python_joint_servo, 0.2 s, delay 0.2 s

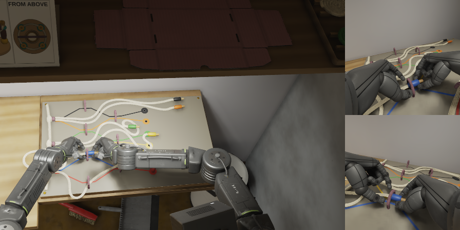R joints 76 4 -92 76 33 -54 113, 598 160 22, 11 57 -82, 98 -19 0, 4, tips 12 28 105, 13 52 106, 5 37 58, -8 35 51, -18 33 46. L joints 79 56 -92 89 98 -31 30, 603 201 36, -6 -56 -82, -99 11 0, 17, tips 14 -18 105, 13 -57 105, 6 -37 57, -8 -35 50, -18 -34 46. Torso joints 689. Base. Camera -134 275 1385, 50 -27 -82, -28 -95 14
right.servo_j([1.319, 0.066, -1.606, 1.328, 0.583, -0.939, 1.976])
right.gripper.move(0.004)
right.move_thumb(0.012, 0.028, 0.105)
right.move_index(0.013, 0.052, 0.106)
right.move_middle(0.005, 0.037, 0.058)
right.move_ring(-0.008, 0.035, 0.051)
right.move_little(-0.018, 0.033, 0.046)
left.servo_j([1.375, 0.982, -1.606, 1.547, 1.715, -0.541, 0.519])
left.gripper.move(0.017)
left.move_thumb(0.014, -0.018, 0.105)
left.move_index(0.013, -0.057, 0.105)
left.move_middle(0.006, -0.037, 0.057)
left.move_ring(-0.008, -0.035, 0.050)
left.move_little(-0.018, -0.034, 0.046)
torso.move(0.689)
base.move(0.000, 0.000, 0.000)

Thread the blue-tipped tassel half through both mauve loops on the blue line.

right.servo_j([1.328, 0.245, -1.602, 1.534, 0.567, -0.958, 2.011])
right.gripper.move(0.000)
right.move_thumb(0.013, 0.034, 0.103)
right.move_index(0.014, 0.046, 0.104)
left.servo_j([1.485, 0.908, -1.694, 1.647, 1.539, -0.526, 0.807])
left.gripper.move(0.012)
left.move_thumb(0.013, -0.022, 0.105)
left.move_index(0.013, -0.057, 0.106)
left.move_middle(0.006, -0.035, 0.061)
left.move_ring(-0.008, -0.035, 0.053)
left.move_little(-0.017, -0.033, 0.048)
torso.move(0.687)
